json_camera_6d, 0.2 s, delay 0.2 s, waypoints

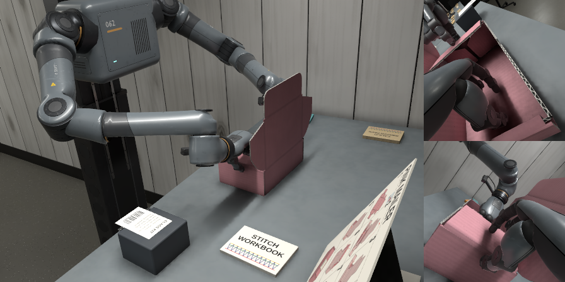R 98 47 1119, 40 57 72, 48 -80 36, 29, tips 17 11 124, 26 70 124, 6 44 72, -13 40 64. L 176 57 1268, 9 89 44, 58 -41 71, 25, tips 17 -15 123, 26 -69 123, 6 -44 69, -13 -41 61. Base. Camera 627, -8 -90 -43
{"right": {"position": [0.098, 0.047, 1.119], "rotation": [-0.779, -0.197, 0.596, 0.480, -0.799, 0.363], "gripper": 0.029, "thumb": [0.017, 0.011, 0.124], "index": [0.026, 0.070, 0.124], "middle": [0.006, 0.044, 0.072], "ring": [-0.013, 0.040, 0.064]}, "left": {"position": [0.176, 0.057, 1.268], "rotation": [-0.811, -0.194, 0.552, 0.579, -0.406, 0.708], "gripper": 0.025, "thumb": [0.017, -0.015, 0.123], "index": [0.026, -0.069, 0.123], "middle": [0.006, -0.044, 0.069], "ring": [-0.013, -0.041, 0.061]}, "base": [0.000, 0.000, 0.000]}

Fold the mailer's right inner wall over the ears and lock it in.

{"right": {"position": [0.107, 0.054, 1.131], "rotation": [-0.781, -0.199, 0.591, 0.576, -0.594, 0.562], "gripper": 0.037, "thumb": [0.017, 0.012, 0.124], "index": [0.027, 0.082, 0.125], "middle": [0.006, 0.044, 0.075], "ring": [-0.013, 0.040, 0.067]}, "left": {"position": [0.177, 0.070, 1.277], "rotation": [-0.811, -0.202, 0.549, 0.581, -0.395, 0.712], "gripper": 0.026, "thumb": [0.017, -0.017, 0.123], "index": [0.026, -0.075, 0.125], "middle": [0.006, -0.044, 0.071], "ring": [-0.013, -0.041, 0.064]}, "base": [0.000, 0.000, 0.001]}
